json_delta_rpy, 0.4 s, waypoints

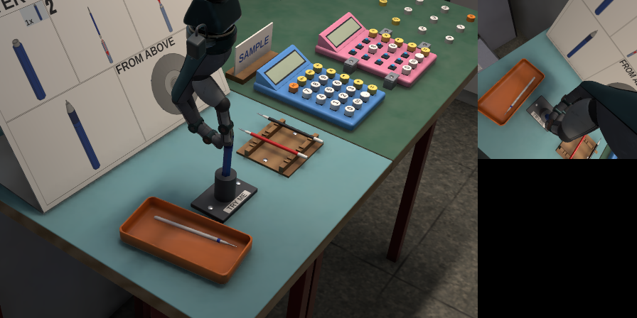R 558 111 116, -59 -7 -80, 80 9 -60, 3, tips 19 39 122, 20 53 123, 5 61 125. Camera 70 752 735, 45 -63 -63, -79 -61 5

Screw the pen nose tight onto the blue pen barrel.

{"arm": {"position": {"x": -2.0, "y": -4.8, "z": -0.3}, "rotation": {"roll": 0.1, "pitch": 0.5, "yaw": -12.4}, "grip": 0.05, "thumb": {"thumb_x": -4.1, "thumb_y": -2.1, "thumb_z": 0.6}, "index": {"index_x": 0.0, "index_y": 3.3, "index_z": 0.6}, "middle": {"middle_x": -0.1, "middle_y": -4.9, "middle_z": -1.5}}}
